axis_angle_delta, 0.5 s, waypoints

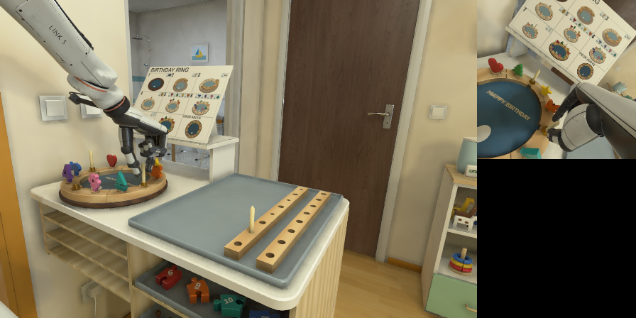R 585 251 97, 5 0 -100, 100 0 5, 6, tips 21 47 177, 22 86 179, 9 62 98, -14 57 87, -31 56 79. Base. Camera 53 -385 326, 84 49 -24, 51 -86 4

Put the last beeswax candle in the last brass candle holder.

position: 0.0 -0.2 4.1; gripper: 0.5; thumb: 0.0 0.0 0.0; index: 0.0 -0.1 -0.1; middle: 0.0 0.0 0.7; ring: 0.0 -0.1 0.6; little: 0.1 0.0 0.4
base: 0.0 0.0 0.0
